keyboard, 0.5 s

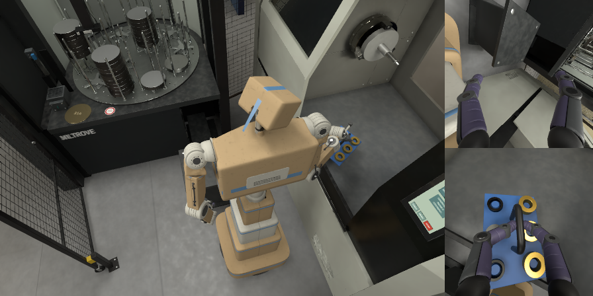R 666 1391 1025, 53 75 41, 61 0 -79, 4, tips 0 -10 144, 0 11 147. L -196 1658 789, -8 60 79, -54 -70 47, 126, tips 0 75 146, 0 -74 147. Base. Camera 2433, -5 82 57, 100 6 0

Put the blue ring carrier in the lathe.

R> w1 x4 L> w1 B 40 -115 -0.7
